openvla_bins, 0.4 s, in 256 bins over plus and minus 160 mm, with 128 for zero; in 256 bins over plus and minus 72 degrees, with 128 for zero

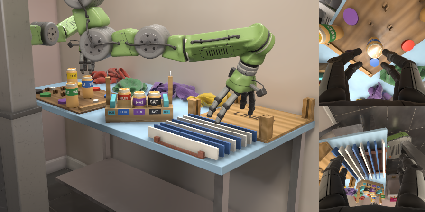R 225 21 1302, -21 83 52, -80 16 -58, 126, tips 18 -74 147, 18 74 147, -18 74 147, -18 -74 147. L -348 -176 2014, 0 96 27, 1 -27 96, 47, tips 18 31 147, 18 -31 146, -18 -32 147, -18 31 146. Base. Camera 532, 0 -96 -27

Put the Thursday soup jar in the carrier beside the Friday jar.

128 128 128 128 128 128 255 128 128 128 128 128 128 128 128 128 128 128 128 123 128 134 128 129 128 95 128 128 128 128 128 128 128 128 128 128 128 128 128 128 128
